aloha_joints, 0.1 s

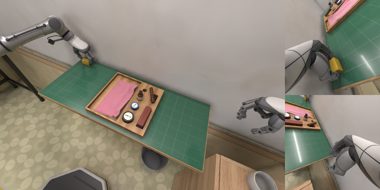R joints 59 95 -49 81 123 -69 -41, 597 -595 206, 0 0 -100, 76 65 0, 39, tips 14 23 134, 26 78 136, 7 79 135, -11 43 71. L joints 56 48 -39 78 92 -72 -54, 751 260 30, 16 3 -99, -16 99 0, 45, tips 14 -20 134, 26 -81 135, 7 -81 135, -11 -44 63. Torso joints 680. Base. Camera 252 -315 574, 59 19 -78, 41 -91 9
[0.985, 0.842, -0.678, 1.353, 1.607, -1.264, -0.951, 0.43, 0.014, -0.020, 0.134, 0.026, -0.081, 0.135, 0.007, -0.081, 0.135, -0.011, -0.044, 0.063, 1.025, 1.663, -0.856, 1.409, 2.145, -1.210, -0.711, 0.38, 0.014, 0.023, 0.134, 0.026, 0.078, 0.136, 0.007, 0.079, 0.135, -0.011, 0.043, 0.071, 0.680, 0.000, 0.000, 0.000]

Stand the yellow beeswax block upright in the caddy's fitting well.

[1.002, 0.851, -0.671, 1.363, 1.614, -1.282, -0.933, 0.29, 0.015, -0.039, 0.130, 0.024, -0.070, 0.134, 0.007, -0.072, 0.133, -0.011, -0.045, 0.061, 1.024, 1.663, -0.856, 1.409, 2.145, -1.209, -0.711, 0.37, 0.014, 0.023, 0.134, 0.026, 0.078, 0.136, 0.007, 0.079, 0.135, -0.011, 0.043, 0.071, 0.680, 0.000, 0.000, 0.000]
